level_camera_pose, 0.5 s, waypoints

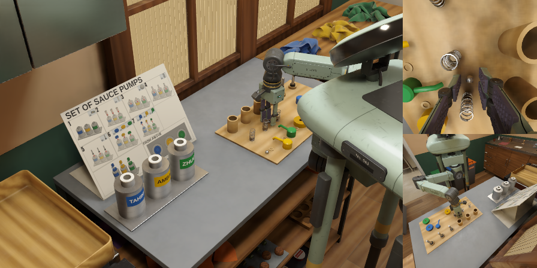R 230 1013 1441, 0 100 0, -56 0 83, 30. Base. Camera 1042, -2 60 80, 100 3 0
R558753610500600500444500583030 B500500500

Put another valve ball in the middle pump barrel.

R558753610500600501444499583009
